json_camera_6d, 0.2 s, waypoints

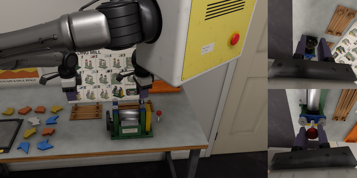R 38 19 1028, 1 82 57, -33 -54 78, 26. L -262 26 980, 1 82 58, -14 -57 81, 31. Base. Camera 830, -1 -82 -57
{"right": {"position": [0.038, 0.019, 1.028], "rotation": [-0.943, 0.199, -0.268, -0.333, -0.535, 0.776], "gripper": 0.026}, "left": {"position": [-0.262, 0.026, 0.980], "rotation": [-0.991, 0.085, -0.106, -0.136, -0.569, 0.811], "gripper": 0.031}, "base": [0.000, 0.000, 0.000]}

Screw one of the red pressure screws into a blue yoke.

{"right": {"position": [0.037, 0.024, 1.033], "rotation": [-0.942, 0.208, -0.262, -0.333, -0.529, 0.780], "gripper": 0.001}, "left": {"position": [-0.262, 0.026, 0.980], "rotation": [-0.991, 0.085, -0.106, -0.136, -0.569, 0.811], "gripper": 0.031}, "base": [0.000, 0.000, 0.000]}
